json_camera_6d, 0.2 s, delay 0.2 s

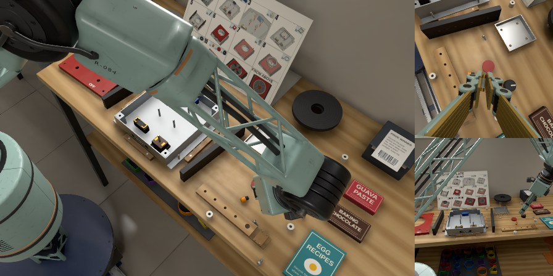R 142 131 934, -10 16 98, 97 -22 13, 8. Base. Camera 947, 0 -55 -84
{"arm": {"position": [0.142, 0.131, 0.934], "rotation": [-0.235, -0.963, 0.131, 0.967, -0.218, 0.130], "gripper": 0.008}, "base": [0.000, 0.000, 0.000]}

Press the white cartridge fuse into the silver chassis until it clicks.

{"arm": {"position": [0.052, 0.065, 0.950], "rotation": [-0.368, -0.924, 0.103, 0.914, -0.339, 0.225], "gripper": 0.000}, "base": [0.000, 0.000, 0.000]}
